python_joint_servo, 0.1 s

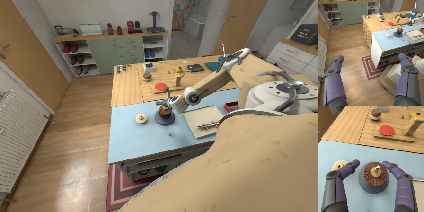R joints 72 64 -121 112 2 -62 -152, 433 -412 1045, 72 -29 -64, -37 -93 0, 53, tips 0 -35 146, 0 35 147. L joints 79 111 -60 103 -61 52 153, 296 491 1346, 55 -66 -51, -73 -67 8, 126, tips 0 75 146, 0 -74 147. Torso joints 713. Base. Head -42 48. Camera 55 -26 1583, 50 -46 -74, -67 -74 1
right.servo_j([1.249, 1.109, -2.119, 1.953, 0.029, -1.075, -2.654])
right.gripper.move(0.053)
right.move_thumb(0.000, -0.035, 0.146)
right.move_index(0.000, 0.035, 0.147)
left.servo_j([1.376, 1.931, -1.052, 1.790, -1.064, 0.914, 2.676])
left.gripper.move(0.126)
left.move_thumb(0.000, 0.075, 0.146)
left.move_index(0.000, -0.074, 0.147)
torso.move(0.713)
base.move(0.000, 0.000, 0.000)
head.move(-0.732, 0.846)

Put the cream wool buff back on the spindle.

right.servo_j([1.230, 1.017, -1.978, 1.914, -0.186, -1.074, -2.561])
right.move_thumb(0.000, -0.036, 0.146)
right.move_index(0.000, 0.036, 0.147)
left.servo_j([1.374, 1.930, -1.051, 1.789, -1.065, 0.914, 2.676])
